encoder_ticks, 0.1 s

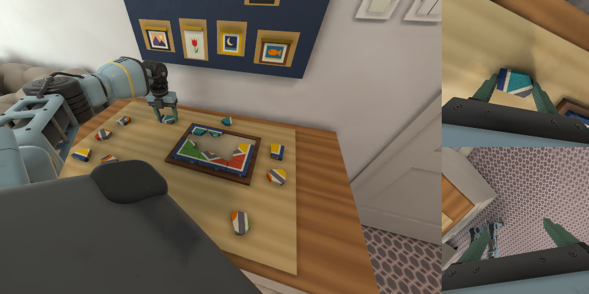R joints 39 122 11 108 126 -96 21, 376 -446 333, 0 0 -100, 0 -100 0, 110. L joints 103 72 -77 59 -92 82 23, 492 660 25, 1 0 -100, 59 -81 0, 69. Torso joints 336. Base. Head 43 46. Camera 196 55 478, 51 48 -71, 68 -73 0
2488,3431,2178,3273,3479,952,2288,110,3224,2870,1167,2725,999,2983,2305,69,336,0,0,2048,2536,2567

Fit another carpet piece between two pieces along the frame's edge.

2488,3432,2178,3273,3479,952,2288,110,3224,2871,1167,2725,999,2983,2305,66,336,0,0,2048,2536,2567
